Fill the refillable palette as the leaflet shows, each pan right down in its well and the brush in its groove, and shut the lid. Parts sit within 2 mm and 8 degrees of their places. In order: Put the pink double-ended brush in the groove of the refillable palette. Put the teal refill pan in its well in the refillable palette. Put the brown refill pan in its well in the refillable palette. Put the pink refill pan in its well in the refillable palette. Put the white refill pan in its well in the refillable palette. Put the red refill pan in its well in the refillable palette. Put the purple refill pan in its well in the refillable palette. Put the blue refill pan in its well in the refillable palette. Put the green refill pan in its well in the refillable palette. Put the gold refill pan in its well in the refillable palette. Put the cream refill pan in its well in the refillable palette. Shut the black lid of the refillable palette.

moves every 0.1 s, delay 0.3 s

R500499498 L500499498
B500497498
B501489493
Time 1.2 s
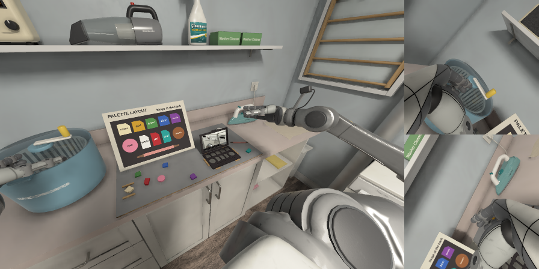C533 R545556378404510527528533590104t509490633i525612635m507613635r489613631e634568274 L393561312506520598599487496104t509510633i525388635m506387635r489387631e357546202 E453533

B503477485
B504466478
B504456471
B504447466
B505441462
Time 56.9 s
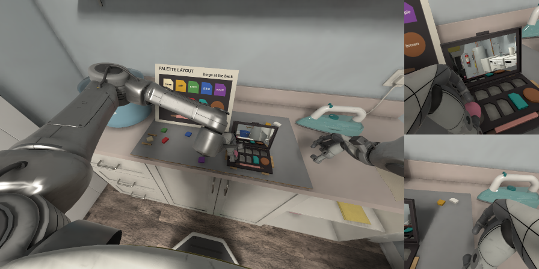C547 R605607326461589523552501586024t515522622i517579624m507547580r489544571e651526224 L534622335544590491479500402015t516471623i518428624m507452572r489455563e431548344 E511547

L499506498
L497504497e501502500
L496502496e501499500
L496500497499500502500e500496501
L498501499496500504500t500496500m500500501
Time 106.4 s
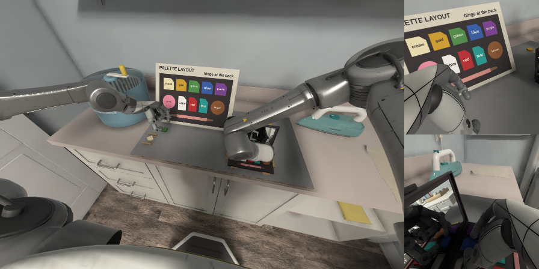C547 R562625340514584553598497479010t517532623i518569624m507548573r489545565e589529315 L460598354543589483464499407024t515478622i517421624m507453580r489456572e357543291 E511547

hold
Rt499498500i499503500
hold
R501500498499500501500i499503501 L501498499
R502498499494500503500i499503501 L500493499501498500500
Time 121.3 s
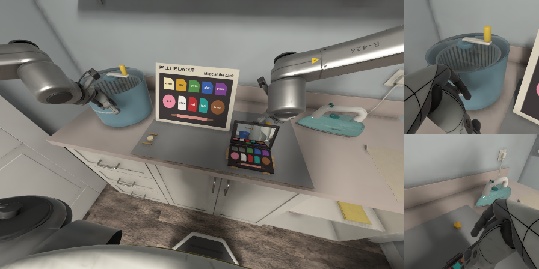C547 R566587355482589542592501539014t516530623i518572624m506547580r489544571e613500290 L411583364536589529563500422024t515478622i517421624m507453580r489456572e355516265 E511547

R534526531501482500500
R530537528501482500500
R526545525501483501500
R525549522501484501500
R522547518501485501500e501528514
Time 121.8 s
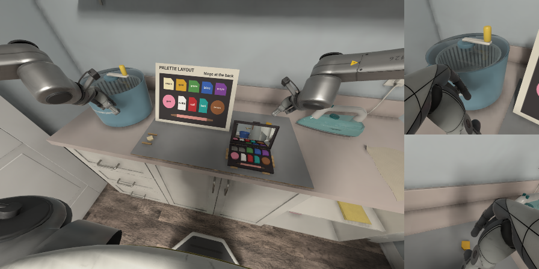C547 R584595373469589534574500568014t516530623i518572624m506547580r489544571e628507279 L410583364536589529563500422024t515478622i517421624m507453580r489456572e355516265 E511547

R518540515501487501500e496523516
R513529511501491501500e494517515
R508520507501494501500e495513511
R504510503e496508508
Re498504504
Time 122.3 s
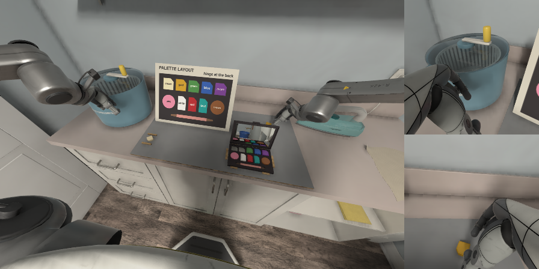C547 R594617383460589524553501585014t516530623i518572624m506547580r489544571e630521284 L410583364535589529563500423024t515478622i517421624m507453580r489456572e354516264 E511547

hold
R500500499
Rt500498500i500501500
R498502501t499495500i499504500
R496505502501501500500t499494500i499505500
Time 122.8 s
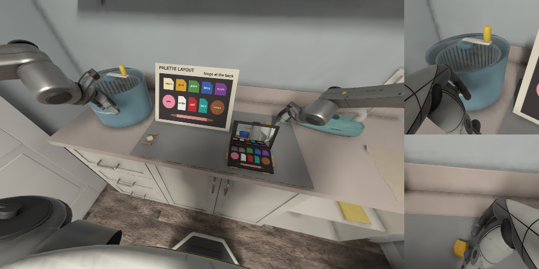C547 R595621384459588523550500587014t516530623i518572624m506547580r489544571e629524287 L410583364536589529563500422024t515478622i517421624m507453580r489456572e355516264 E511547

R493509504
R491511504
R492511503
R495509502
R497507500
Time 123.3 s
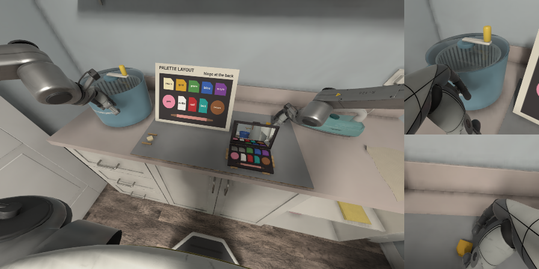C547 R593623386459588524550500586022t515524623i517577624m506547580r489544571e628526288 L410583364536589529563500422024t515478622i517421624m507453580r489456572e355516264 E511547

R498504500
hold
hold
hold
Rt501504500i501496500
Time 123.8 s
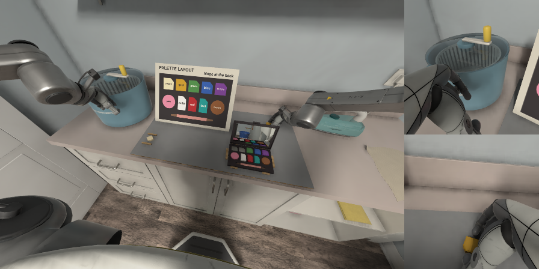C547 R591627387459588524550500586022t515524623i517578624m506547580r489544571e627530291 L410583364536589529563500422024t515478622i517421624m507453580r489456572e355516264 E511547

Rt501506500i501495500
Ri501495500
Rt501506500i500495500
Rt501506500i500495500
Rt501506500i500495500
Rt500502499i500497499
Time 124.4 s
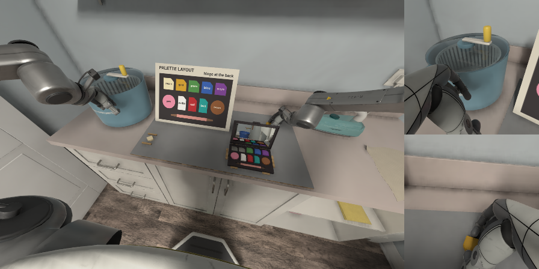C547 R591627387459588524550500586014t516530623i518572624m506547580r489544571e627531291 L410583364536589529563500422024t515478622i517421624m507453580r489456572e355516264 E511547

Rt500505498i501495497m500500497r500500497
R501498498t500505498
R501494496t500507498i501494498m501500496r500500497
R503488491500502500500m501500497r500500497
R506484485500503500500m500500497r500500497
R509483482500504500500t500506498i501494498m500500497r500500497
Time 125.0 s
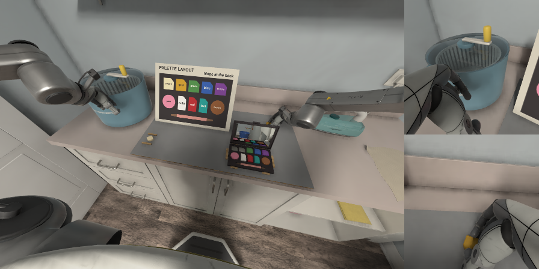C547 R591627387459588524550500586011t517532622i518571623m506547578r489544569e627530291 L410583364536589529563500422024t515478622i517421624m507453580r489456572e355516264 E511547

R509486482500503500500t500506498m500500497r500501497
R506492487500502500500
R503496493m500501497r500501498
hold
Rr500501498
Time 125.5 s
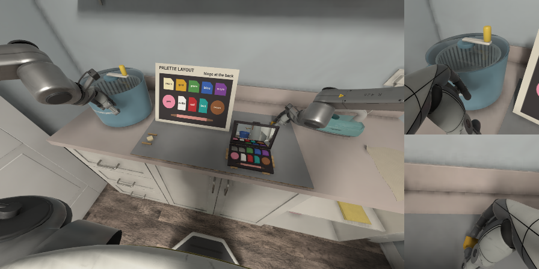C547 R594620381460588526554499584009t517533622i518570624m507547573r489544565e632526284 L410583364536589529563500422024t515478622i517421624m507453580r489456572e355516264 E511547

hold
hold
R500500493500504500500
R500499486500509500500
R500499475500516500500
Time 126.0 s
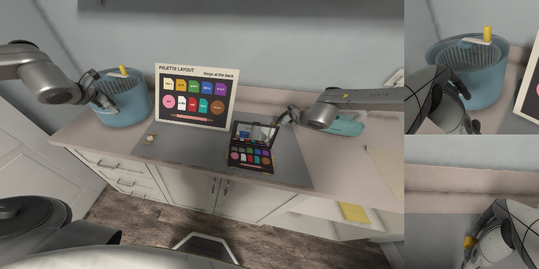C547 R595620380461588526555500583010t517533622i518570624m507548570r489546562e633526282 L410583364536589529563500422024t515478622i517421624m507453580r489456572e355516264 E511547

R500498466500522500500
R500499456500529500500e505504494
R500499450500533500500e500501500
R500499446500535499500
R500500446499535499500
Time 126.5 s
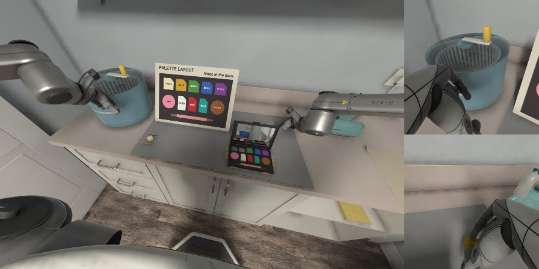C547 R596619369468588535574500567010t517533622i518570624m507548570r489546562e637527278 L410583364536589529563500422024t515478622i517421624m507453580r489456572e355516264 E511547

R499501447499536499500
R499503450499535499500
R499505457499532499500
R500508466499527500500
R500509477499520500500
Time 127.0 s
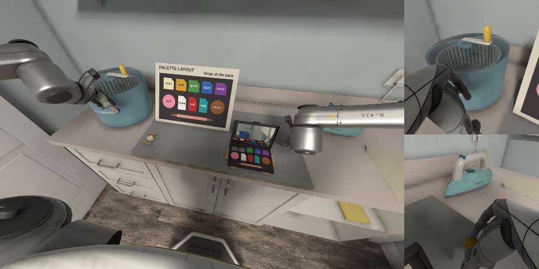C547 R597619344494587548599500512010t517533622i518570624m507548570r489546562e636529279 L410583364536589529563500422024t515478622i517421624m507453580r489456572e355516265 E511547

R500508486499514500500e491510513
R500507494
R501506498t500503499i500496498r500500501
R501508500i500496499m500500502r500499502
R501509501499500500500r500499503
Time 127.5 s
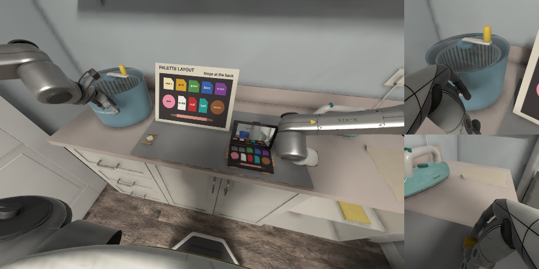C547 R597623331512588547597500475010t517533622i518570624m507548570r489546562e632537287 L410583364535589529563500423024t515478622i517421624m507453580r489456572e355516265 E511547

R501508500m500500503
R501505500
hold
R501502499
hold
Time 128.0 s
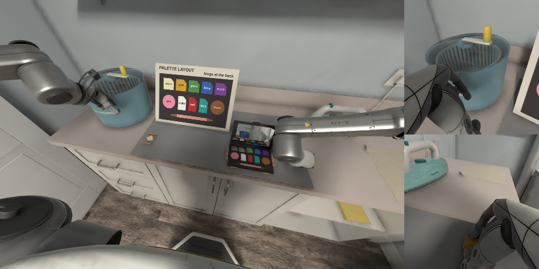C547 R598627331512588546597500475010t517532622i518570624m507548572r489545564e631539288 L410584364536589529563500422024t515478622i517421624m507453580r489456572e355516265 E511547

Rt501505499
Rt500504499i500497499
Rt500501500i500499500
Rt500499500i500501500
hold
Rt500499500i500502500
Rt500498500
Rt499496500i499504500
Rt499493500i499506500m500500502r500499502
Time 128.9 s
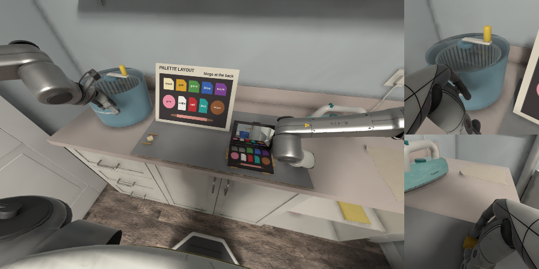C547 R598627332512588546597500475012t517531622i518570623m507548573r489545565e631539289 L410584364536589529563500422024t515478622i517421624m507453580r489456572e355516265 E511547

Rt499495500m500499504r500499504
Rm500499505r500499505
Rm500500504r500500504
R500497499m500500503r500500503
R501494499i500499500
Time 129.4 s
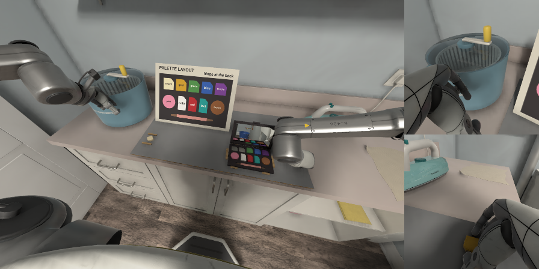C547 R598628332512588546597500475021t515525622i517577623m507547576r489544567e631539289 L410583364536589529563500422024t515478622i517421624m507453580r489456572e355516265 E511547

R501491499501497500500
R501490499500492500500
R502490498500484500500
R504490498500478500500
R505491498500470500500
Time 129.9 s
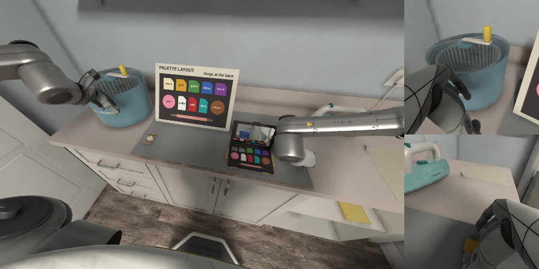C547 R598625332511588547597500477021t515525622i517576623m507547580r489544571e632538288 L410584364536589529563500422024t515478622i517421624m507453580r489456572e355516265 E511547

R505493498499465500500
R505495498499463500500
R505495499500462500500e521481447
R505495499500461501500
R506495499500461501500
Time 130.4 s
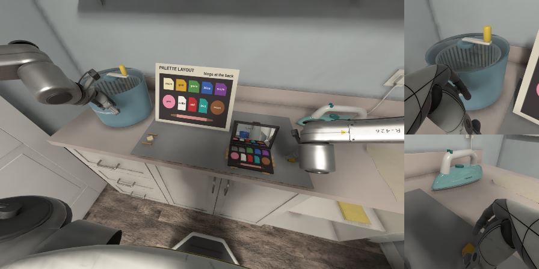C547 R598621332489589545597499525021t515524622i517576623m507547580r489544571e640530274 L410583364536589529563500422024t515478622i517421624m507453580r489456572e355516265 E511547

R507497499500462500500
R508498499500463500500
R508500499499466501500
R507500499500470501500
R506500501501478501500
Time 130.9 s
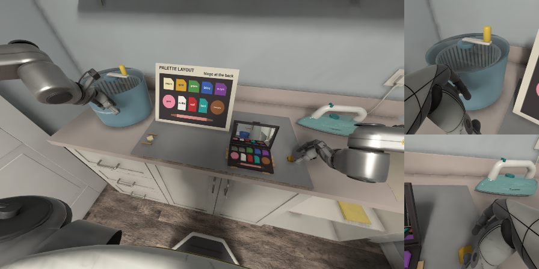C547 R599620331465589527560499580021t515524622i517576623m507547580r489544571e648522249 L410583364536589529563500422024t515478622i517421624m507453580r489456572e355516265 E511547

R504500501501486501500
R502500500
R501500499500498500500
hold
hold
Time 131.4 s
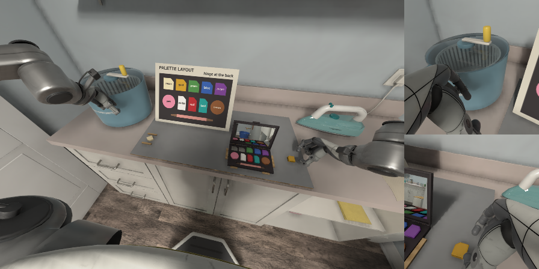C547 R602620330456589511524500597021t515524622i517576623m507547580r489544571e646514247 L410583364535589529563500422024t515478622i517421624m507453580r489456572e354516265 E511547

R500499499
hold
R498500500t500499500i500502500
R496503500
R494507500
R492510500500499500500
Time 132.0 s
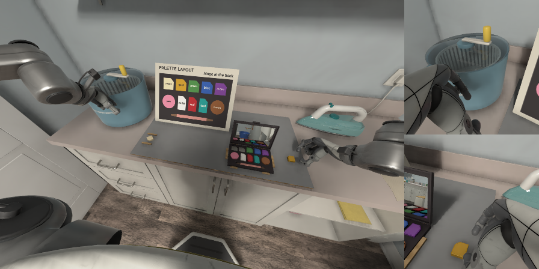C547 R602620330456589511523500597021t515524622i517576623m507547580r489544571e645513248 L410583364535589529563500422024t515478622i517421624m507453580r489456572e355516265 E511547

R492510501
R493508501
R495507500
R497505499
R498503498
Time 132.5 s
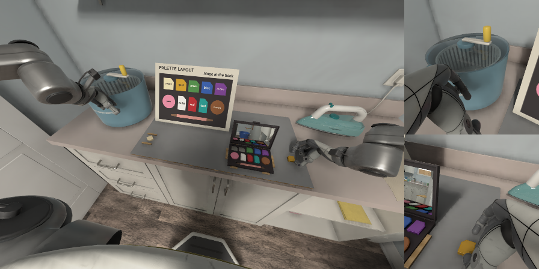C547 R598625331456589510523500597022t515524622i517578623m507547580r489544571e646518250 L410583364535589529563500422024t515478622i517421624m507453580r489456572e354516265 E511547

hold
hold
hold
hold
hold
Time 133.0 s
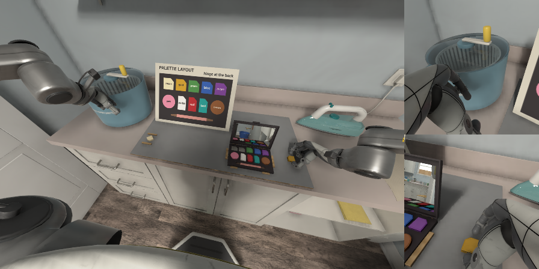C547 R597627331456589510523500597022t515524622i517578623m507547580r489544571e648522250 L410583364535589529563500422024t515478622i517421624m507453580r489456572e355516265 E511547

R500500500
hold
R499500499
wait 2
R500499499t500501500i500499500
Rt501505500i500496500
hold
Ri501496500
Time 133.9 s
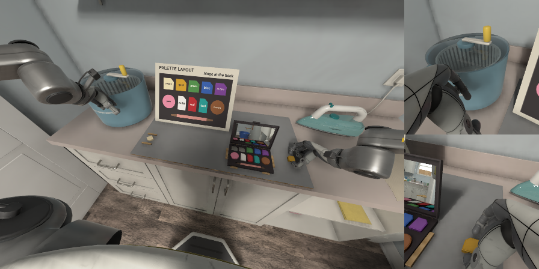C547 R597627331456589510523500597022t515524622i517578623m507547580r489544571e648522250 L410583364536589529563500422024t515478622i517421624m507453580r489456572e355516265 E511547

Rt501504500i501496500
Rt501504500i501496500
Rt501504500i500496500
Rt501504500i500496500
Rt500499500i499500500
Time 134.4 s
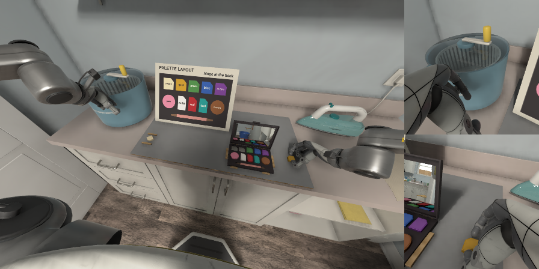C547 R597627331456589510523500597014t516530622i518572623m507547580r489544571e648522250 L410583364536589529563500422024t515478622i517421624m507453580r489456572e355516265 E511547

Rt500502499i500498499m500500499r500500499
R500499499t500504499i500497499m500500497r500500497
R499496499t500504499m500500496
R499493499500501500500i500496499r500500497
R497488500500503500500m500500497r500500497
R495485500500505500500t500502500i500497499m500500497r500500497
R489482501500509500500r500501498
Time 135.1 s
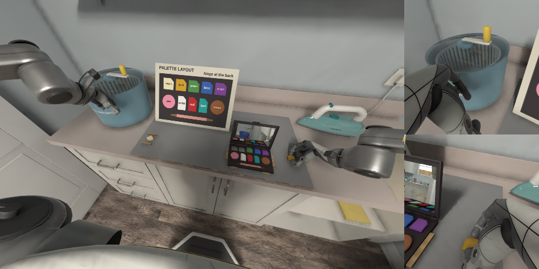C547 R597626331456589510523500597010t517532622i518570624m507547576r489544568e648522250 L410583364535589529563500422024t515478622i517421624m507453580r489456572e354516265 E511547

R485481501500514500500
R486483501500515500500t500503499
R490486501500512500500
R494492500500506500500t500504499i500496499
Rt500505499m500501499r500500499
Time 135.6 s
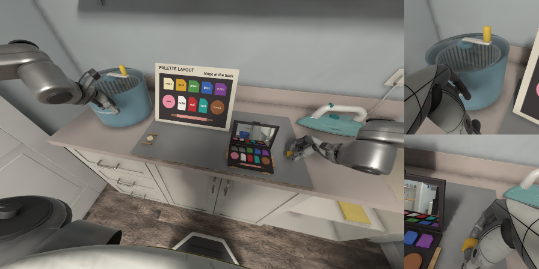C547 R592618333458589517538500593010t517532622i518570623m507547573r489545565e648522247 L410583364535589529563500422024t515478622i517421624m507453580r489456572e355516265 E511547

Rt500504499
R500500499t500503499i500497499
Rt500503499m500500501
Rt500503499r500500501
R498498499500502500500t500503499
R494494500500506500500
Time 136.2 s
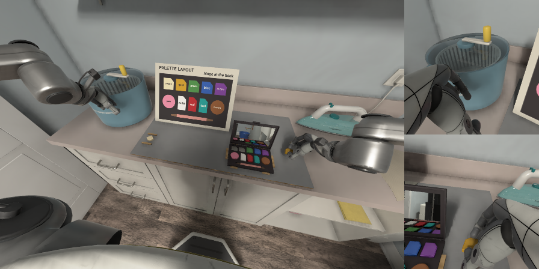C547 R590616333460589520545500589010t517532622i518570624m507548572r489545564e648522248 L410583364535589529563500422024t515478622i517421624m507453580r489456572e354516265 E511547

R485492501500513500500
R475490504500520499500
R464491506500527499500
R455493509500533499500i501496498
R449497510500536500500t500504499m500500499r500500499e446517599
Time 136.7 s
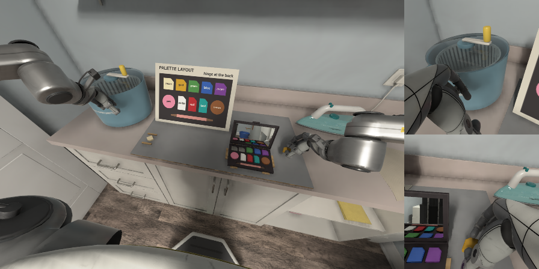C547 R586613334462589525556501583010t517532622i518570624m507548573r489545565e647523251 L410583364535589529563500423024t515478622i517421624m507453580r489456572e354516265 E511547

R446499510500538499500t500505499i501495498
R447502509500538499500m500500498r500501498e422525588
R448508508500537499500m500500498e415519574
R455514506500535499500m500500498r500501498e415510557
R463518505500531499500e426506540
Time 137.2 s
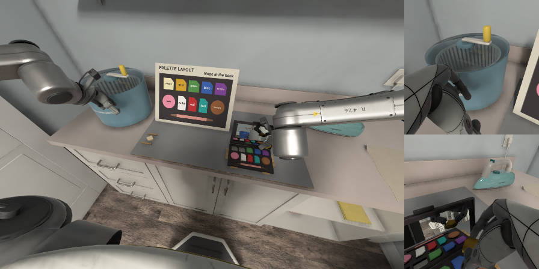C547 R564611339482589541593501537010t517532622i518569623m507548572r489545564e628529290 L410583364535589529563500423024t515478622i517421624m507453580r489456572e355516265 E511547

R474519504500524499500e444505525
R484517502500516500500e460502515
R493511501500509500500e476499508
R498505499e490498503
hold
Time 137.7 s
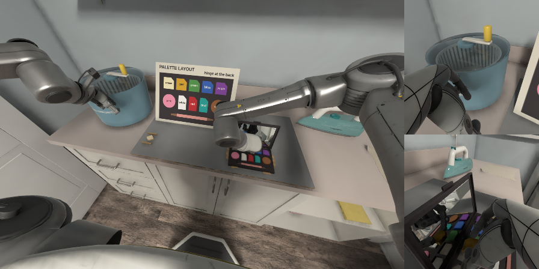C547 R547619343507589545599500485010t517532623i518569624m507548570r489546562e591535316 L411583364536589529563500423024t515478622i517421624m507453580r489456572e355516264 E511547

R500499499500500501500t500503499i500497499m500500501r500499501
Rm500500502r500499502
R501500500503501497500e487495504 Le499497505
R503503501508502491500m500500502r500500502e466491508
R503505501509503490500e460491508
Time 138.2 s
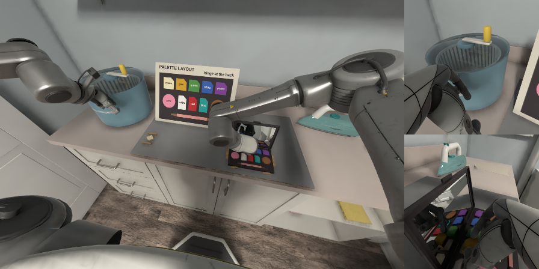C547 R545621343509589544598500480010t517532623i518570624m507548571r489545563e585534318 L411583364536589529563500422024t515478622i517421624m507453580r489456572e355516264 E511547

R502507500505502494500e473495504
R500504498t500504499e485495501
R499502496e488497501
R498500496e490496501
R498500498499500502500e494494500
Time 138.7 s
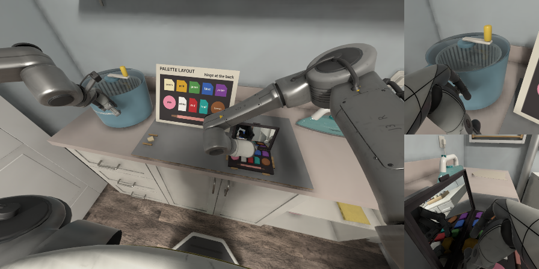C547 R546625344520583552597492476010t517532622i518570624m507548573r489545565e572532320 L411585364536589529563500422024t515478622i517421624m507453580r489456572e355516265 E511547

R500501499498500504500e501492498
R502500500498500505500
R503500499499500504500
R502499499499500503500
hold
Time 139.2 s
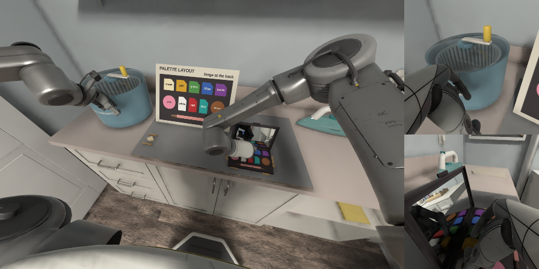C547 R545626343517585551597495477010t517533622i518570624m507548573r489545565e570529320 L411584364536589529563500422024t515478622i517421624m507453580r489456572e355516265 E511547

hold
hold
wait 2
R502500498
hold
hold
